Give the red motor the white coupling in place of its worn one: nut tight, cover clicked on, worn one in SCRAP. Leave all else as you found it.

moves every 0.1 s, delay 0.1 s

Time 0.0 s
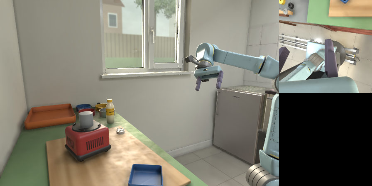C510 R558530421466574443430520568072e638521408

hold
R500499500
R500496500e500496500
R500492500e500491500
R500488500e500487500
R500484500e500483500
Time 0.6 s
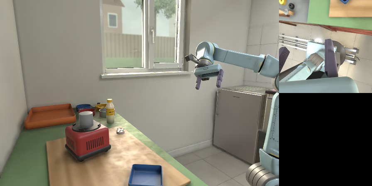C510 R558528421466574443430520568072e638518408

R500480500e500480500
R500477500e499479500
R500474500e498479501
R500476500e498479501
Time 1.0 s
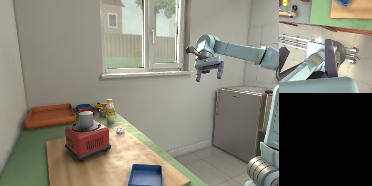C510 R558518421466574443430520568072e638509408

R500479500e499479500
R500481500e500480500
R500480500e500480500
R500480500e500480500
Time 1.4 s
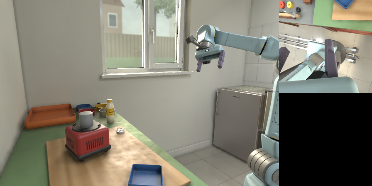C510 R558509421466574442430520568072e638500408

R500480500e500480500
R500481500e500480500
R500481500e500480500
R500479500e500480500
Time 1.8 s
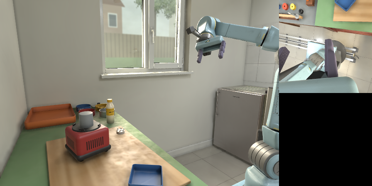C510 R558500421466574443430520568072e638491408

R500479500e500480500
R500481500e500480500
R500482500e501480500
R500480500e500480500
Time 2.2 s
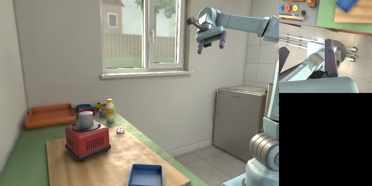C510 R557491421466574443430520568072e638483408

R500479500e500480500
R500480500e500479500
R500480500e500479500
R500479500e500479500
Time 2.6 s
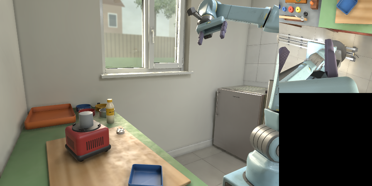C510 R558482421466574443430520568072e638474408

R500479500e500479500
R500479500e500479500
R500480500e500479500
R500480500e500479500
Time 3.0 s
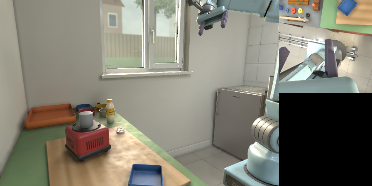C510 R558473421466574443430520568072e638465408

R500479500e500479500
R500479500e500480500
R500480500e500480500
R500480500e500480500
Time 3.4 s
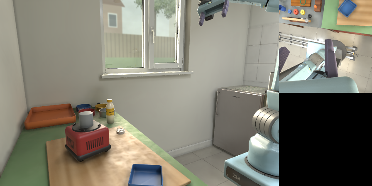C510 R558464421466574443430520568072e638456408

R500481500e501480500
R500484500e502480500
R500487500e502482500
R500491500e501488500
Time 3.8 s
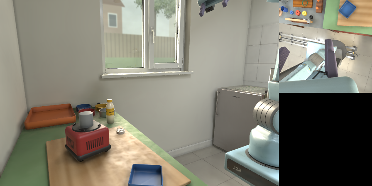C510 R558457421466574443430520568072e638449408

R500496500e500495500
hold
hold
hold
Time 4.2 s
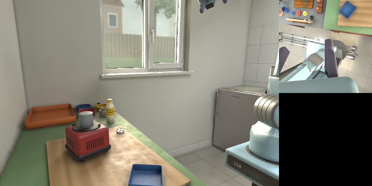C510 R558455421466574442430520568072e638446408

B500496500
B500485500
B500471500
B500458500
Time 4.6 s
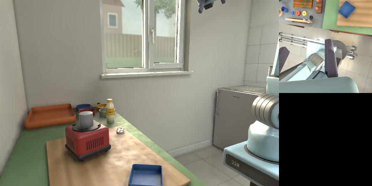C510 R555455426466574443430520568072e636446414

B501449499
B501443499
B500443499
B500447500
